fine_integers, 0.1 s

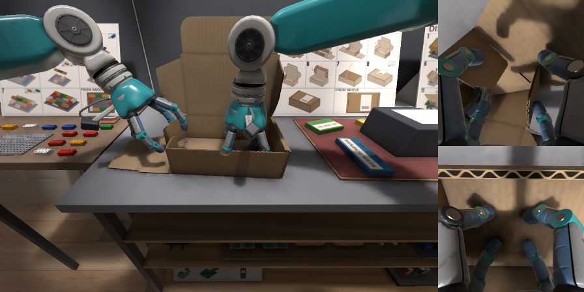R 457 -55 13, 0 -1 -100, 74 67 -1, 47, tips 0 -33 121, 27 0 121, 0 27 120, -27 0 121. L 473 120 50, -3 -53 -85, 5 85 -53, 81, tips 0 47 123, 47 0 123, 0 -47 123, -48 0 123. Base. Head 0 36. Camera 162 0 241, 81 0 -58, 0 -100 0
45714,-5455,1279,12798,28671,-201,4684,0,-3327,12141,2665,0,12058,0,2697,12047,-2655,0,12090,47312,11975,5049,-801,-30071,8657,8055,0,4698,12327,4717,0,12310,0,-4697,12315,-4775,0,12282,0,0,0,12,6200

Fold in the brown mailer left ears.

45738,-5556,-232,12822,28654,-61,5315,0,-3269,12246,3284,0,12264,0,3337,12252,-3263,0,12294,47303,11476,5009,-799,-29975,8797,8111,0,4722,12328,4753,0,12310,0,-4733,12316,-4743,0,12289,24,-1,0,22,6189
